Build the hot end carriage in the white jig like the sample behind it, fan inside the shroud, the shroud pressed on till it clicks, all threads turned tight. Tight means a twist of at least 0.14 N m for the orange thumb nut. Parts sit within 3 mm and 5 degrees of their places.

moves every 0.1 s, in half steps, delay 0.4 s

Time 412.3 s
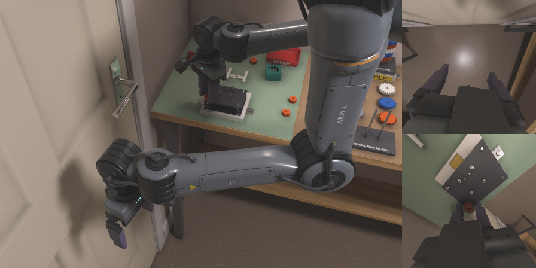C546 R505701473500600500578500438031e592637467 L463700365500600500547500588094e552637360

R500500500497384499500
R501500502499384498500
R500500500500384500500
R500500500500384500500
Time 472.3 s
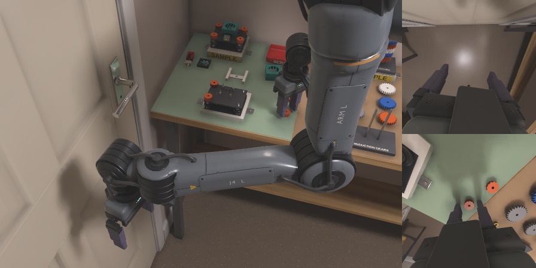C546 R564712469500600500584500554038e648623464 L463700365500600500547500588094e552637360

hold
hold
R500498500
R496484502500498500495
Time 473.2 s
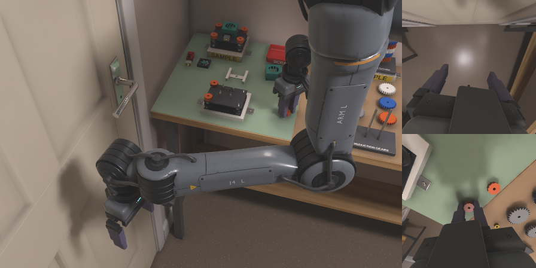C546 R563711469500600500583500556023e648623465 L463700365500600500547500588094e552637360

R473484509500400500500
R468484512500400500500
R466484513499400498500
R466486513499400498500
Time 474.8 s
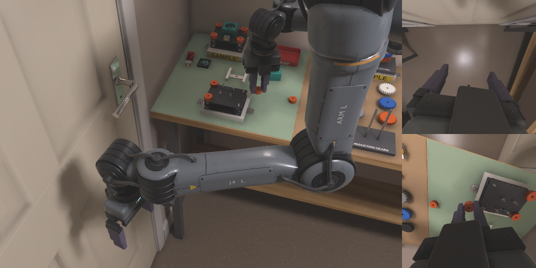C546 R540697478500600500406500467023e616635457 L463700365500600500547500588094e552637360

R485494506501446502500e486502498
R491496505501466502500e490502498
R496498502500484500500e494500497
hold
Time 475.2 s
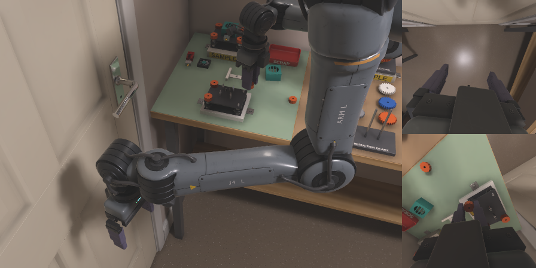C546 R534695481500600500449500414023e610636455 L463700365500600500547500588094e552637360

hold
hold
R494512501
R490524503
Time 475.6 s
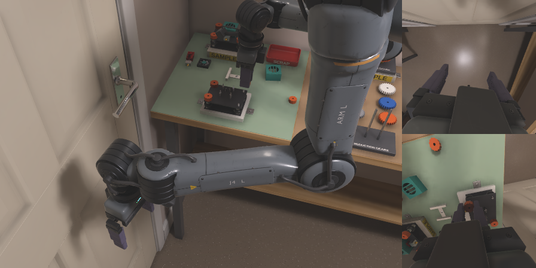C546 R533694482500600500469500405023e608636454 L463700365500600500547500588094e552637360

R493524504
R498518501
R499512498
R500510500
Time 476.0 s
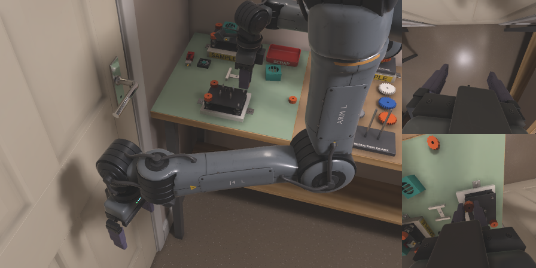C546 R532697482500600500469500405023e609637459 L463700365500600500547500588094e552637360

R500508500
R500504500500504500500
R500502500500530500500
R500502500500560500500
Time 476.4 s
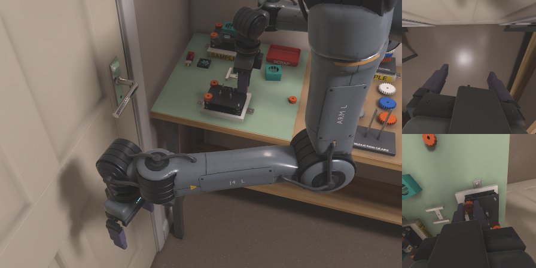C546 R531700482500600500469500405023e610637464 L463700365500600500547500588094e552637360

R500502500500588500500
R500502500500608500500
R502502499500616500500
R502502499500618500500
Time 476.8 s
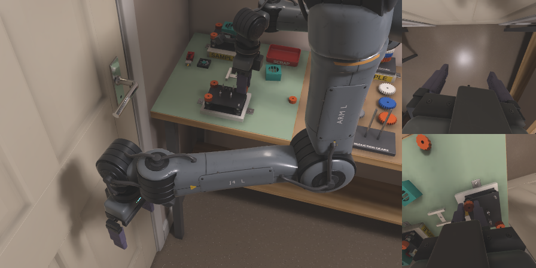C546 R531700482500600500454500411023e611637465 L463700365500600500547500588094e552637360

R501502497500620500500
R501502497500620500500
R501502497498618501500
R501502497498618501500
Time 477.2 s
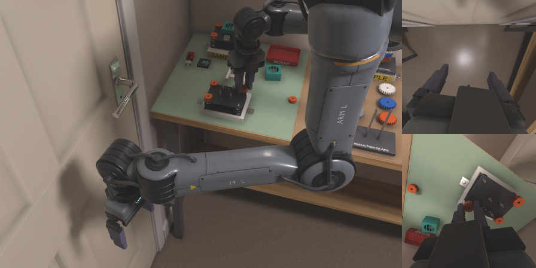C546 R531700483500600500402500482023e617636464 L463700365500600500547500588094e552637360

R501502497500618500500
R499502498500620500500
R499502498498620501500
R499502498500618500500
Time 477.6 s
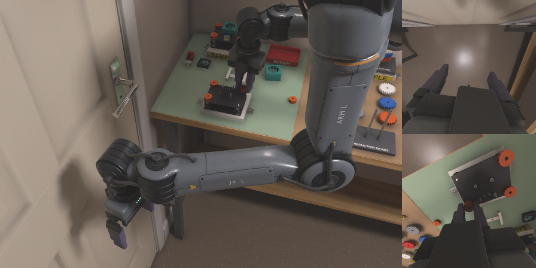C546 R532700482500600500418500557023e619635464 L463700365500600500547500588094e552637360

R499502498500618500500
R497502499500620500500
R497502499500620500500
R497502499501618502500
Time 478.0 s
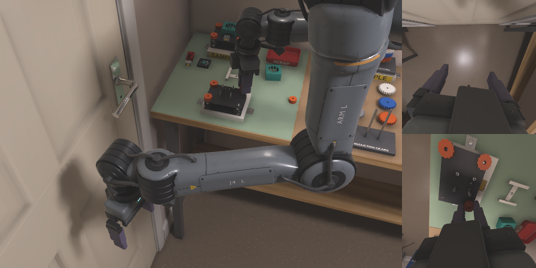C546 R532700482500600500504500600023e620635465 L463700365500600500547500588094e552637360

R497502499501618502500
R498502501500620500500
R498502501500620500500
R498502501500618500500
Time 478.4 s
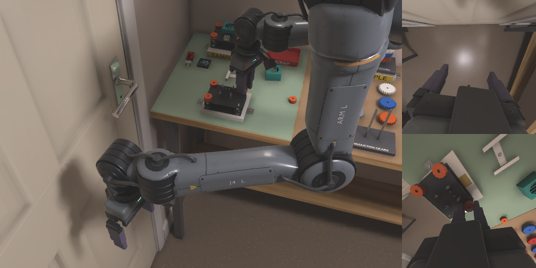C546 R532700482500600500574500567023e618636466 L463700365500600500547500588094e552637360

R498502501500618500500
R497502499500620500500
R498502501500618500500e485502497
R500502500500618500500e500500496
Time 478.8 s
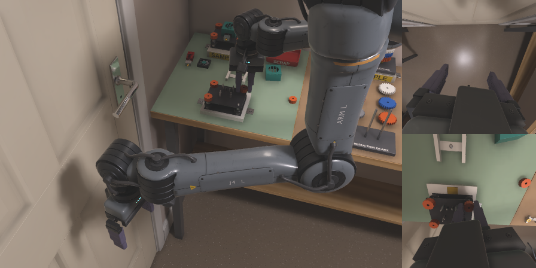C546 R532701482500600500596500474023e613637467 L463700365500600500547500588094e552637360

R500502500500618500500e502500495
R500502500500616500500e498500496
R500502500500598500500e498500496
R502502499500576500500
